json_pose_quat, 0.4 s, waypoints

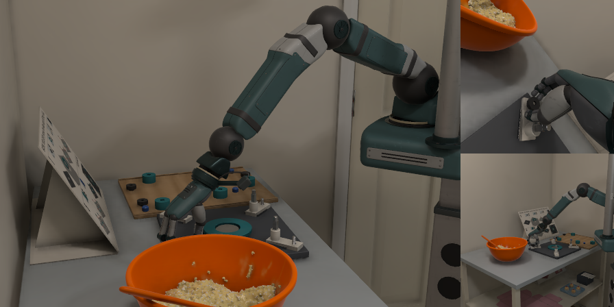R 369 616 49, 0 1 -100, 47 88 1, 33, tips 15 23 124, 24 71 125, 7 70 125. Base. Camera -313 1590 606, 48 -83 -28, -86 -50 0
{"arm": {"position": [0.369, 0.616, 0.049], "rotation": [0.001, -0.243, -0.970, -0.003], "gripper": 0.033, "thumb": [0.015, 0.023, 0.124], "index": [0.024, 0.071, 0.125], "middle": [0.007, 0.070, 0.125]}, "base": [0.000, 0.000, 0.000]}

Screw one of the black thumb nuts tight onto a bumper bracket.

{"arm": {"position": [0.372, 0.644, 0.047], "rotation": [0.001, -0.234, -0.972, -0.003], "gripper": 0.048, "thumb": [0.015, 0.015, 0.124], "index": [0.024, 0.079, 0.125], "middle": [0.007, 0.079, 0.125]}}
